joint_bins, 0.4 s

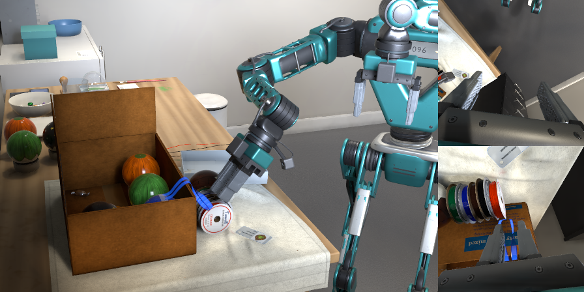R joints 72 34 -73 73 35 -83 77, 654 -299 114, 50 -40 -77, 62 78 0, 25. L joints 110 6 -91 71 -71 97 -114, 473 -20 280, 0 0 -100, 0 100 0, 94. Torso joints 113. Camera 1571 145 653, -82 -41 -39, -45 89 1

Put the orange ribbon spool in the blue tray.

123 122 127 104 125 147 122 67 128 128 128 128 128 128 128 255 128
